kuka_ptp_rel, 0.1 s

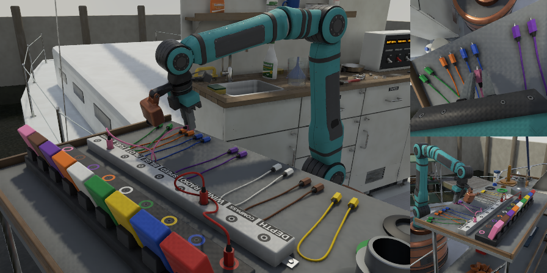R joints 35 5 97 -9 93 -7, 526 -364 82, -31 3 -95, 44 89 -11, 16. Camera 1389 131 436, -83 -42 -37, -46 89 0

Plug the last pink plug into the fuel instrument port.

PTP_REL {A1 1.06, A2 -0.24, A3 -0.66, A4 1.07, A5 -2.83, A6 -1.97}
GRIP(0.0)
